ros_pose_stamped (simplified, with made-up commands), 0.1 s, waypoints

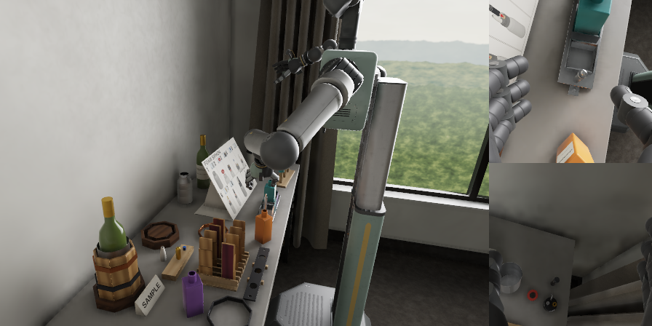R 379 -524 1372, 86 -9 -50, 14 -90 41, 126, tips 0 -75 145, 23 74 147, 0 74 147, -23 74 147. L 325 78 979, 7 -55 -83, -99 -13 0, 76, tips 0 47 145, 23 -46 147, 0 -46 147, -23 -46 147. Base. Camera 121 1274 1533, 22 -91 -36, -97 -24 3
right_pose: {position: {x: 0.3792, y: -0.5242, z: 1.3724}, orientation: {x: 0.849, y: 0.167, z: 0.479, w: 0.146}}
right_gripper: {position: 0.1261}
right_thumb: {thumb_x: 0.0000, thumb_y: -0.0753, thumb_z: 0.1451}
right_index: {index_x: 0.0230, index_y: 0.0736, index_z: 0.1467}
right_middle: {middle_x: 0.0000, middle_y: 0.0736, middle_z: 0.1467}
right_ring: {ring_x: -0.0230, ring_y: 0.0736, ring_z: 0.1467}
left_pose: {position: {x: 0.3248, y: 0.0784, z: 0.9790}, orientation: {x: 0.719, y: -0.632, z: 0.216, w: 0.193}}
left_gripper: {position: 0.0757}
left_thumb: {thumb_x: 0.0000, thumb_y: 0.0475, thumb_z: 0.1450}
left_index: {index_x: 0.0230, index_y: -0.0457, index_z: 0.1469}
left_middle: {middle_x: 0.0000, middle_y: -0.0460, middle_z: 0.1469}
left_ring: {ring_x: -0.0230, ring_y: -0.0455, ring_z: 0.1468}
base: {forward: 0.0000, left: 0.0000, turn_left: 0.000}

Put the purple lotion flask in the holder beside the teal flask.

right_pose: {position: {x: 0.3790, y: -0.5238, z: 1.3724}, orientation: {x: 0.849, y: 0.167, z: 0.479, w: 0.147}}
left_pose: {position: {x: 0.3338, y: 0.1540, z: 1.0046}, orientation: {x: 0.744, y: -0.604, z: 0.222, w: 0.180}}
left_gripper: {position: 0.0766}
left_thumb: {thumb_x: 0.0000, thumb_y: 0.0481, thumb_z: 0.1450}
left_index: {index_x: 0.0230, index_y: -0.0465, index_z: 0.1468}
left_middle: {middle_x: 0.0000, middle_y: -0.0465, middle_z: 0.1468}
left_ring: {ring_x: -0.0230, ring_y: -0.0452, ring_z: 0.1467}
base: {forward: -0.0006, left: -0.0003, turn_left: 0.001}
